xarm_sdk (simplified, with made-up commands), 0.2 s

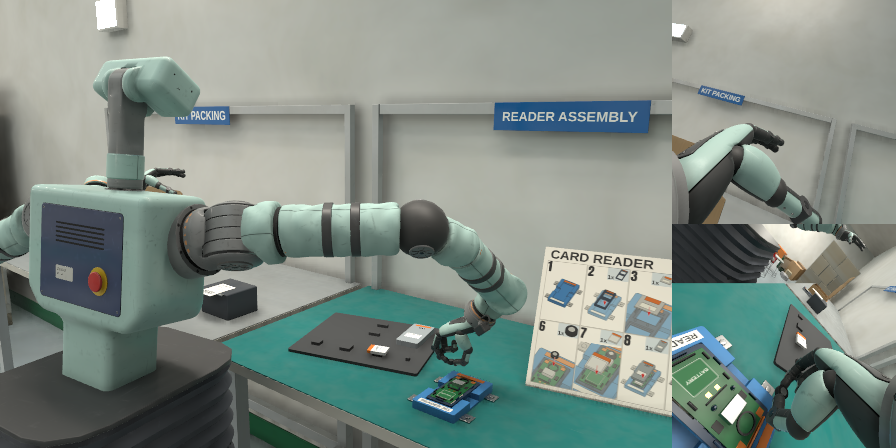R 438 -480 46, 0 1 -100, 15 99 1, 5, tips 14 26 90, 15 50 92, 5 37 53. L 442 309 375, 61 -76 -23, -76 -49 -44, 81, tips 13 10 103, 18 -89 104, 3 -89 105. Base. Camera -609 -870 566, 83 53 -20, 54 -84 -1
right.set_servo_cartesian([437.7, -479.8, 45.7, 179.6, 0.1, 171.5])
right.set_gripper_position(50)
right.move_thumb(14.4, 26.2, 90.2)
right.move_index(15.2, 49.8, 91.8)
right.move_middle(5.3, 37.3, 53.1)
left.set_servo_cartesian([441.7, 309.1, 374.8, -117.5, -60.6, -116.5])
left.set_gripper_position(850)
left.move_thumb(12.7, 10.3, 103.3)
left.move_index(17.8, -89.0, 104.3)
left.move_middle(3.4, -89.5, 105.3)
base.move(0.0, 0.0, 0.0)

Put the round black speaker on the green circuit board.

right.set_servo_cartesian([427.8, -506.7, 39.6, 179.9, 0.0, 171.5])
right.set_gripper_position(0)
right.move_thumb(15.4, 30.6, 89.1)
right.move_index(15.8, 45.4, 89.7)
right.move_middle(5.3, 36.9, 53.4)
left.set_servo_cartesian([441.7, 309.3, 374.8, -117.5, -60.6, -116.5])
base.move(0.0, 0.1, 0.0)
